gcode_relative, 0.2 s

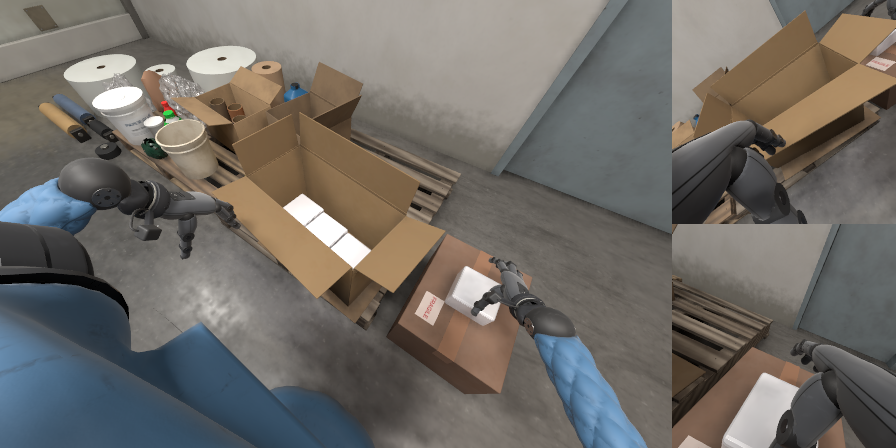R 738 -141 333, 8 32 -94, 100 -1 8, 96, tips 17 -37 107, 32 130 106, 6 131 107, -21 131 104. L 364 437 538, -17 -1 -99, -99 0 17, 96, tips 17 13 122, 29 -106 124, 6 -107 125, -18 -107 121. Camera 296 44 990, 47 34 -82, 59 -81 0

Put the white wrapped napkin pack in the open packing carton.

T1 G91 G1 X4.6 Y-1.5 Z-22.2
